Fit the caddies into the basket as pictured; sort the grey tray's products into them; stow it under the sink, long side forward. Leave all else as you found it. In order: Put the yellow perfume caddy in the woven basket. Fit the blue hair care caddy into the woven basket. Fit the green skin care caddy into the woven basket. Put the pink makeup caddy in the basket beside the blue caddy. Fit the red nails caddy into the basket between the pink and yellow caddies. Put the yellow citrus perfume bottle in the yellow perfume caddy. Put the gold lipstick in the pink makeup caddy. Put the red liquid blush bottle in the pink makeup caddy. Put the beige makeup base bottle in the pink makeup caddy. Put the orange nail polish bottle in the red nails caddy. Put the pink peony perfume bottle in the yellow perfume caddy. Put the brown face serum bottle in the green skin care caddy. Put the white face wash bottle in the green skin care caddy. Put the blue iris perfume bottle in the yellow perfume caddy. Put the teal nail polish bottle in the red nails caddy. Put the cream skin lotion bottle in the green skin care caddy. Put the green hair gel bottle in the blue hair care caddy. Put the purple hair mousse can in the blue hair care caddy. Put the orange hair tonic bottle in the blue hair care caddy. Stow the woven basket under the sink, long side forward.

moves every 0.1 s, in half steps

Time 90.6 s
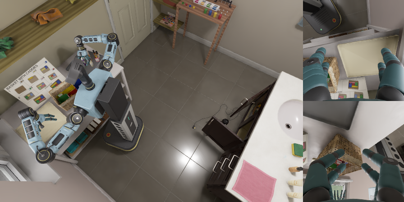C564 R331807504496587451600501492037t519474631i519527631m481526631r481474631e408760524 L288796349497600504424500435112t519566631i519434631m481434631r481566631e329759283

R519500629501568498500
R519500629501568498500
R518500626501566498500
R518502626503564499500
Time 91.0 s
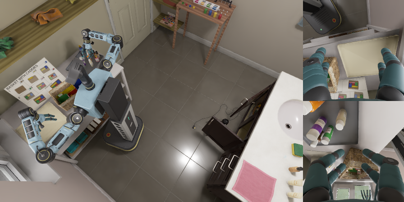C564 R333807526477587456588500453037t519474631i519527631m481526631r481474631e416765523 L288796349497600504424500435112t519566631i519434631m481434631r481566631e329759283

R518502626503562499500
R518504626503558499500
R518510624503556499500
R515534613503550499500
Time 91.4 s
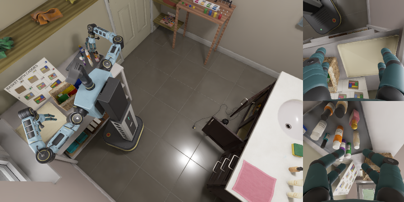C564 R336808549464587467567500425037t519474631i519527631m481526631r481474631e418765522 L288796349497600504424500435112t519566631i519434631m481434631r481566631e329759283

R512556594501544498500
R508570564501534498500
R507566535503524499500
R504544512503514499500
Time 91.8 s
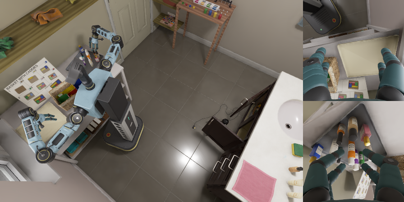C564 R337820560459587475551499414037t519474631i519527631m481526631r481474631e416765523 L288796349497600504424500435112t519566631i519434631m481434631r481566631e329759283

hold
hold
hold
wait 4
R499498497
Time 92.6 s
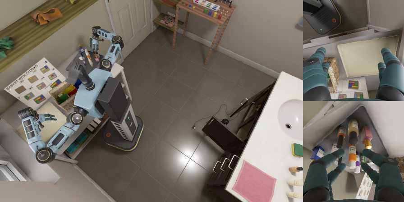C564 R337821560459588476550500413037t519474631i519527631m481526631r481474631e417765522 L288796349497600504424500435112t519566631i519434631m481434631r481566631e329759283

hold
hold
hold
R502518497502500501500
R504538498
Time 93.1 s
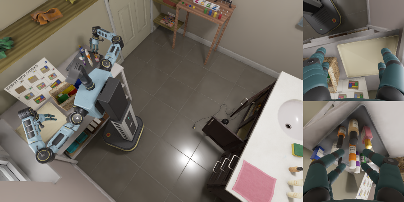C564 R337822560458588476550500413037t519474631i519527631m481526631r481474631e417765522 L288796349497600504424500435112t519566631i519434631m481434631r481566631e329759283

R504550498
R504550498t500505500i500494500m500494500r500506500
R501534498t500511500i500488500m500488500r500512500
Rt500511500i500488500m500488500
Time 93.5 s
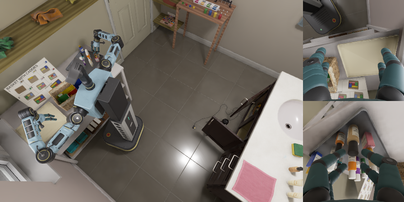C564 R337831560458588476550500413027t519478631i519522631m481521631r481479631e416766523 L288796349497600504424500435112t519566631i519434631m481434631r481566631e329759283

R501504498t500502499i500497499m500497499r500503499
Rt500505498i500491497m500492497r500508497
Rt500509496i500484493m500487494r500514494
Rt500512496i500481492m500484493r500516493
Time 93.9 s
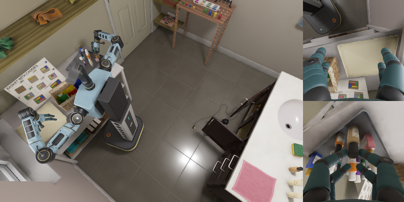C564 R337831560458588476550500413018t519483630i519517631m481511629r481489629e416766523 L288796349497600504424500435112t519566631i519434631m481434631r481566631e329759283

hold
R501496498t500512496i500482493m500492497r500507497
R501486498
R501470498
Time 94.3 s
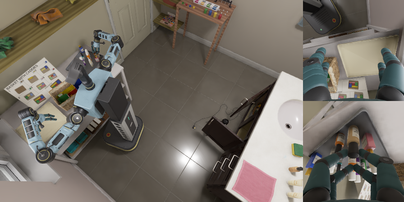C564 R337831560458588476550500413017t519483630i519517630m481506627r481494627e416766523 L288796349497600504424500435112t519566631i519434631m481434631r481566631e329759283

R501442498
R502414497
R500390493500494500500
R501378484500486500500
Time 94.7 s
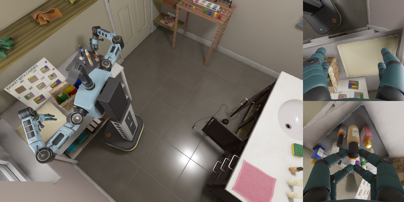C564 R337818559458588476550501414017t519484630i519517631m481506627r481494627e418765522 L288796349497600504424500435112t519566631i519434631m481434631r481566631e329759283

R494376468500478500500
R489382449500472500500
R485398425498466499500
R482416404498462499500
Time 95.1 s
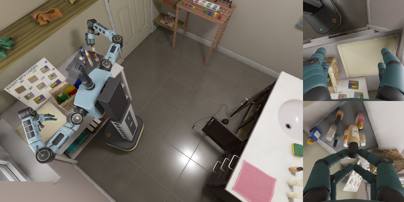C564 R335797552462588471563501422017t519484630i519517631m481506627r481494627e416763523 L288796349497600504424500435112t519566631i519434631m481434631r481566631e329759283

R479440386498458499500
R478462376500456500500
R477480370497452501500
R476492368497450501500
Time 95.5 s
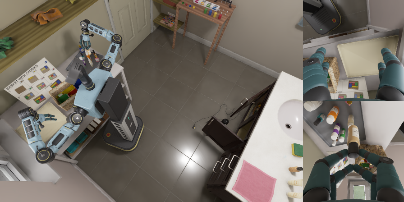C564 R331789531471588462581501441017t519484630i519517631m481506627r481494627e415762523 L288796349497600504424500435112t519566631i519434631m481434631r481566631e329759283

R474498367497448501500
R474500367498448499500e462480505
R476498368498446499500e455474505
R477498366497446501500e446466504
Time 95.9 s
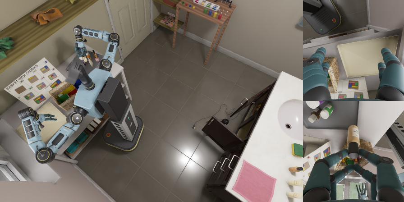C564 R327789508485588455595500469017t519484630i519517631m481506627r481494627e409759524 L288796349497600504424500435112t519566631i519434631m481434631r481566631e329759283

R477500366497446501500
R475500365497446501500
R474500367497448501500
R474498367497448501500
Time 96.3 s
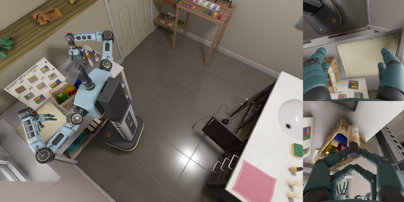C564 R322789484500588453600500501017t519484630i519517631m481506627r481494627e397752524 L288796349497600504424500435112t519566631i519434631m481434631r481566631e329759283

R477500366498450499500e402458479
R477500366497450501500
R477502366499454502500
R476506368497456501500
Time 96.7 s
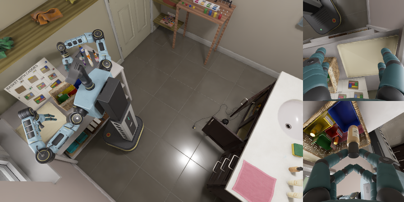C564 R318789461515588455595500531017t519484630i519517631m481506627r481494627e379746520 L288796349497600504424500435112t519566631i519434631m481434631r481566631e329759283

R478524371497458501500
R480546380497460501500
R484576401497464501500e409512446
R489596427497470501500
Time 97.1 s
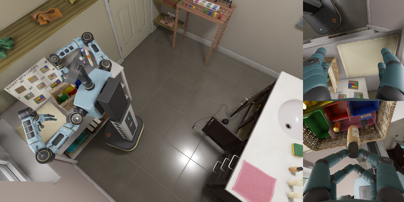C564 R314796440526588460584500554017t519484630i519517631m481506627r481494627e360745510 L288796349497600504424500435112t519566631i519434631m481434631r481566631e329759283

R494596456499476502500
R499580478499484502500
R503550492499490502500
hold
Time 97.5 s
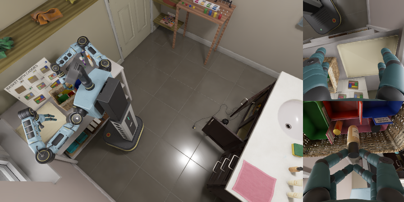C564 R313811435531588463577500563017t519484630i519517631m481506627r481494627e353750506 L288796349497600504424500435112t519566631i519434631m481434631r481566631e329759283

hold
hold
hold
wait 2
R502500504
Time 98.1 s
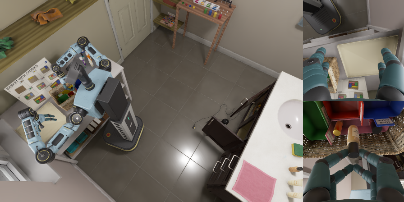C564 R313811434531588463577500564017t519484630i519517631m481506627r481494627e352750506 L288796349497600504424500435112t519566631i519434631m481434631r481566631e329759283

hold
hold
hold
R503520502
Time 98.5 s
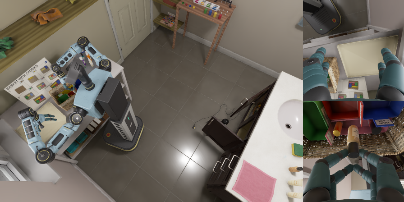C564 R313812435531588463577500564017t519484630i519517631m481506627r481494627e353750506 L288796349497600504424500435112t519566631i519434631m481434631r481566631e329759283

R504542500
R504568500i500481492
R503580502
R503572502502500501500
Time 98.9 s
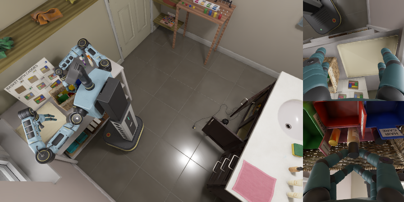C564 R313824435531587463577500564017t519484630i519517631m481506627r481494627e351755505 L288796349497600504424500435112t519566631i519434631m481434631r481566631e329759283

R503556502t500508497i500485494m500495497r500506497
R503532499t500503499i500495498m500498499r500502499
Rt500499500i500501500m500501500r500499500
Rt500497500i500503500m500503500r500497500
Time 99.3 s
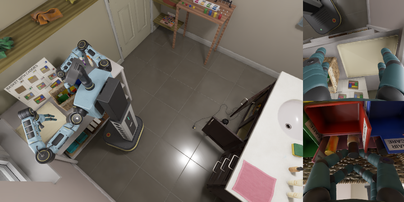C564 R313830435531588463577500564020t519482630i519518631m481507627r481493627e350758505 L288796349497600504424500435112t519566631i519434631m481434631r481566631e329759283

Rt500495500i500504500m500504500r500495500
hold
Rt500499500m500508502r500493502
Rt500500501m500510503r500491503
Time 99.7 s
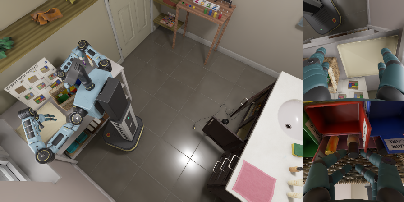C564 R313829435531588463577500564027t519478630i519522631m481513628r481487628e350758505 L288796349497600504424500435112t519566631i519434631m481434631r481566631e329759283

Rt500499501i500501500m500510503r500491503
Rm500507502r500493502
Rm500505501
Rm500503501r500497501
hold
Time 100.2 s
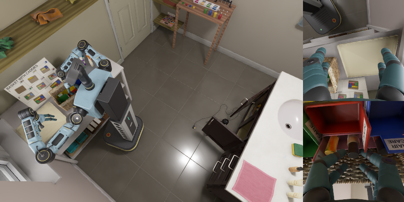C564 R313829435531588463577500564029t519477631i519522631m481522631r481478631e350758505 L288796349497600504424500435112t519566631i519434631m481434631r481566631e329759283

hold
R502476504m500501500
R504450509500502500500e510474506
R506420525502506501500e524456515
